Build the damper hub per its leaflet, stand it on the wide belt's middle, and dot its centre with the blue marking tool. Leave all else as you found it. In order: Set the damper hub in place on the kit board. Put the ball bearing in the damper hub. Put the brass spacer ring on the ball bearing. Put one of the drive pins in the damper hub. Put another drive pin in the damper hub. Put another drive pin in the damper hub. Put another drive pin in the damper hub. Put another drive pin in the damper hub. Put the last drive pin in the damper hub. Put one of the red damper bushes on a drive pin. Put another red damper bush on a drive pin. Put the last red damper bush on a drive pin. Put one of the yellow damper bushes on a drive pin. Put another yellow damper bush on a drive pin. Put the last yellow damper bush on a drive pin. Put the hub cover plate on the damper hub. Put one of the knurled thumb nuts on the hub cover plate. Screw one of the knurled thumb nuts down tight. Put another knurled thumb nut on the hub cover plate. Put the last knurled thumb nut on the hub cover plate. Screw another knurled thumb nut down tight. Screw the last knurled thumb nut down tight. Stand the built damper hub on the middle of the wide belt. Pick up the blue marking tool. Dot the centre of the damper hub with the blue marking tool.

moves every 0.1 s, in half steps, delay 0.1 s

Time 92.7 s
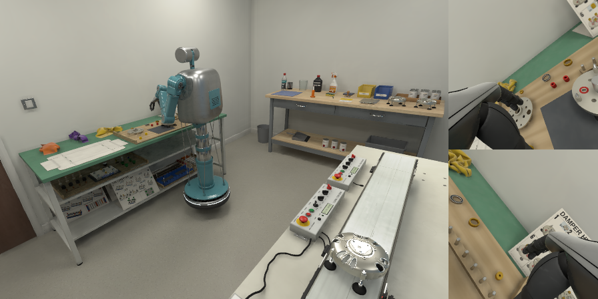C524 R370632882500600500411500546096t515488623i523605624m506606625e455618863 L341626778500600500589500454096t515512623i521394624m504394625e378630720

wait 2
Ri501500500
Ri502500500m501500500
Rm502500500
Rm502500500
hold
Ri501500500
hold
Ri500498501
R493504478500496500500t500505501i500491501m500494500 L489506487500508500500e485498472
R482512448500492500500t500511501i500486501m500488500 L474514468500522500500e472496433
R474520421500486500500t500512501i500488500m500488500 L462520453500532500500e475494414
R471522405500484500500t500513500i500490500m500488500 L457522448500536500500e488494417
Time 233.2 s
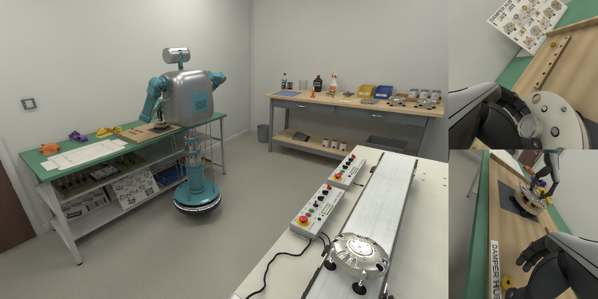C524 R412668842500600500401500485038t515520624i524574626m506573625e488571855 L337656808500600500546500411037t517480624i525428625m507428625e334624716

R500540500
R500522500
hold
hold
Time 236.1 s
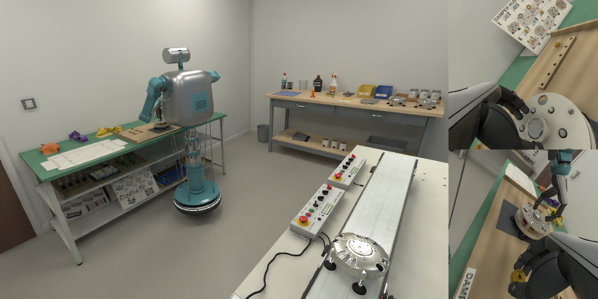C524 R391656837500600500409500459018t516529624i524562625m506563625e470568863 L335652808500600500549500413049t516485625i524421626m507422625e333623717

R393490471500476500500 L400512497500486500500t500498500i500501500m500501500
R395490472500476500500 L397516498501488498500i500501500m500501500
R395490472499476502500 L397518498500488500500
R395490472501474503500 L399518499500488500500
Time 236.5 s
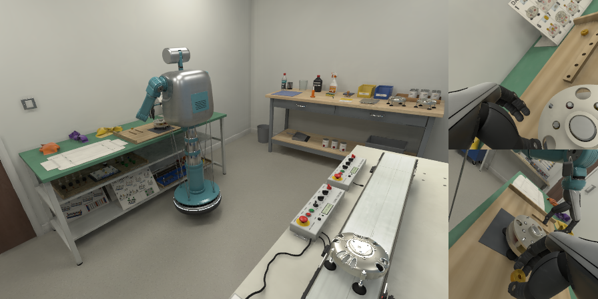C524 R368654830501600500418501443018t516529624i524562625m506563625e445570865 L315652807500600500558500418040t515480625i524426626m507425625e328620716

R395490472501474503500 L399518499502488501500e471478503
R395490472500476500500 L397518498502488501500
R395490472500476500500e398522453 L397518498502488501500
R397494473502472501500e396520440 L400520497500488500500
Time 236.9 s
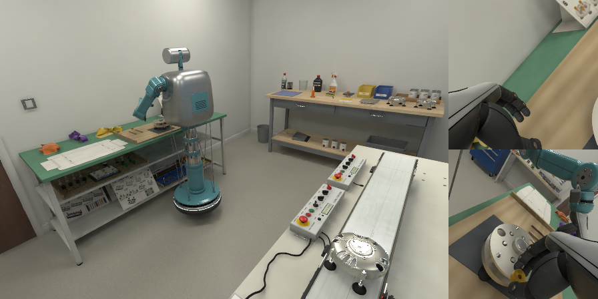C524 R346652824500600500430500429018t516529624i524562625m506563625e424575859 L293656807501600500565500424039t515480625i524427626m507426625e322615717

R408504476501472503500 L400520497499488502500
R426512481501474503500 L402522498501486503500
R460510490502484501500 L416526501502486501500
R488504498 L434528501502488501500
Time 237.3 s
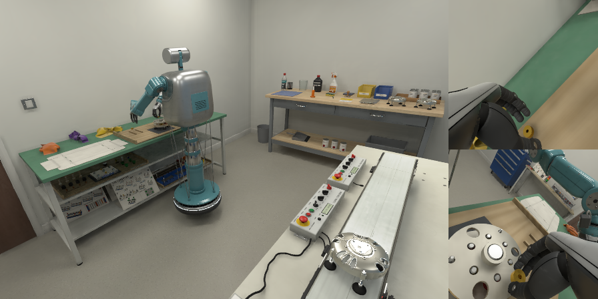C524 R326653819500600500446500416018t516529624i524562625m506563625e403581845 L271661806501600500571499430039t515480625i524427626m507426625e319609723

L463518501
hold
L499502502499500502500
hold
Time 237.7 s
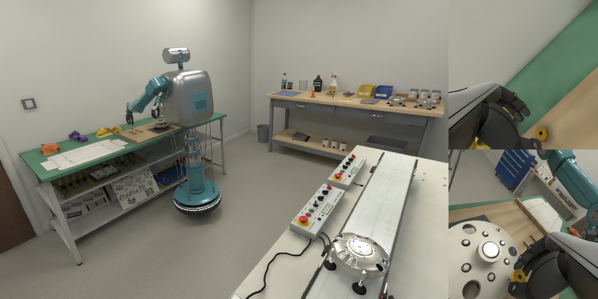C524 R325653819500600500448500414018t516529624i524562625m506563625e401582843 L262665806501600500575500434039t515480625i524427626m507426625e318605729

L500500500
hold
hold
R500502500 L500500500
R502504501498500499500
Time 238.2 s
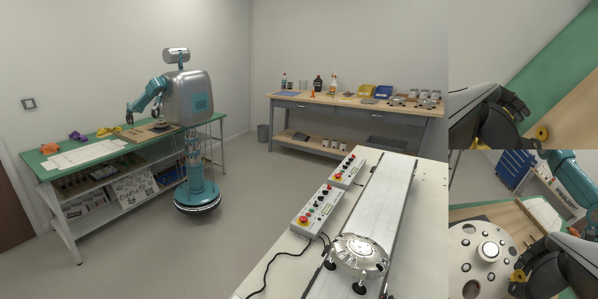C524 R325653819500600501448500415018t516529624i524562625m506563625e401582843 L262665806500600500575500434039t515480625i524427626m507426625e318605729

R502504501
R502504501
R500506500
R500508500
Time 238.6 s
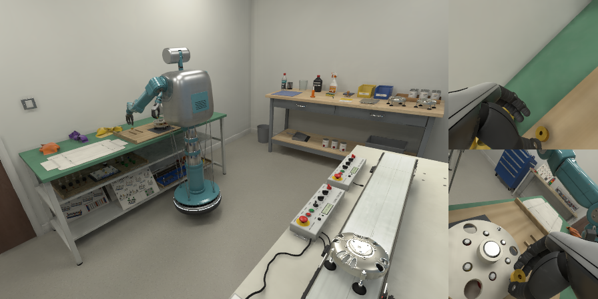C524 R325654819500600500448500414018t516529624i524562625m506563625e401582842 L262665806500600500575500434039t515480625i524427626m507426625e318605729

R500510500
R500510500
hold
hold
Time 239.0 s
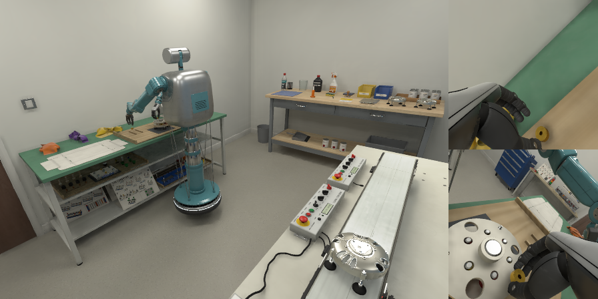C524 R325656819500600500448500415018t516529624i524562625m506563625e401584842 L262665806500600500575500434039t515480625i524427626m507426625e318605729

hold
Rt499510497m500497499 L517486473500512500500t500498500i500501500
L534472444500526500500t500493499i500504500m500503500
L545466424500534500500t500498500i500501500m500501500
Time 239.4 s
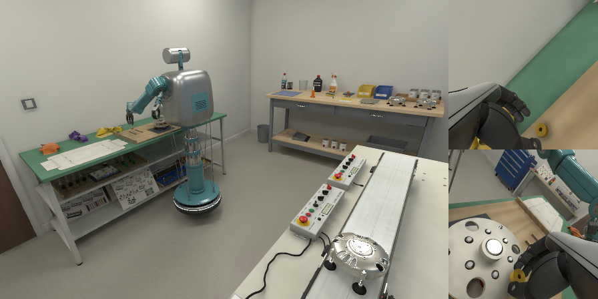C524 R325656819500600499448500414018t516529624i524562625m506562625e401584842 L265663803500600500571500430037t515479625i524427626m507426625e317607725

L549464420501538498500t500493498i500504499m500504499
L552462419499538497500t500502500i500499500m500501500
L552462419499538497500i500499500e485482392
L550460418499538497500
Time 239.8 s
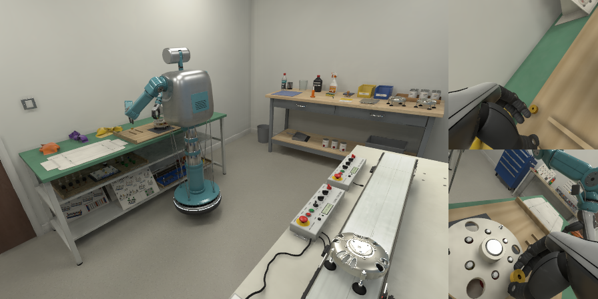C524 R325656819500600500448500415018t516529624i524562625m506562624e401584842 L275655786499600500550501413031t515475624i524430625m507429625e315610701

L550462418499538497500
L552462419499538497500
L551462421498538499500
L545464427498536499500
